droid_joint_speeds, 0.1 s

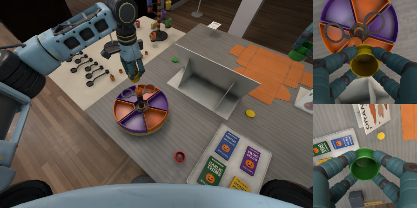R joints 121 67 -93 84 99 -116 73, 456 -420 440, 0 0 -100, 57 -82 0, 20, tips 19 -18 130, 19 18 131, -19 18 131, -19 -18 131. L joints 85 24 -74 83 84 -103 -92, 514 89 285, -2 0 -100, 86 51 -2, 19, tips 19 17 131, 19 -18 130, -19 -18 130, -19 18 130. Torso joints 741. Base. Head 0 57. Camera 124 -1 658, 54 0 -84, 0 -100 0

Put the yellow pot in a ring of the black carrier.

[0.00, 0.00, 0.00, 0.01, 0.01, 0.00, 0.02, 0.96, 0.000, 0.000, 0.000, 0.000, 0.000, 0.000, 0.000, 0.000, 0.000, 0.000, 0.000, 0.000, -0.20, -0.34, -0.16, -0.41, -0.22, 0.31, -0.38, 0.97, 0.000, 0.000, 0.000, 0.000, 0.000, 0.000, 0.000, 0.000, 0.000, 0.000, 0.000, 0.000, 0.000, 0.000, 0.000, 0.00, 0.00, 0.00]
